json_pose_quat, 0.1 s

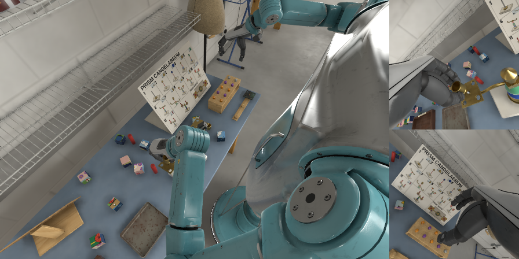R 401 -340 361, 0 0 -100, 100 0 0, 72, tips 15 3 124, 24 90 125, 6 90 125. L 393 157 269, 0 0 -100, -98 -21 0, 19, tips 15 -30 124, 23 -65 125, 7 -62 125. Base. Camera 145 347 875, 31 -46 -83, -85 -52 -3
{"right": {"position": [0.401, -0.340, 0.361], "rotation": [0.000, 0.705, 0.709, 0.000], "gripper": 0.072, "thumb": [0.015, 0.003, 0.124], "index": [0.024, 0.090, 0.125], "middle": [0.006, 0.090, 0.125]}, "left": {"position": [0.393, 0.157, 0.269], "rotation": [0.000, -0.779, 0.628, 0.002], "gripper": 0.019, "thumb": [0.015, -0.030, 0.124], "index": [0.023, -0.065, 0.125], "middle": [0.007, -0.062, 0.125]}, "base": [0.000, 0.000, 0.000]}

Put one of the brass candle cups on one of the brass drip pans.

{"right": {"position": [0.401, -0.339, 0.362], "thumb": [0.015, 0.004, 0.124]}, "left": {"position": [0.393, 0.156, 0.265], "rotation": [0.000, -0.779, 0.628, 0.001], "gripper": 0.004, "thumb": [0.016, -0.044, 0.120], "index": [0.023, -0.057, 0.123], "middle": [0.007, -0.056, 0.123]}}
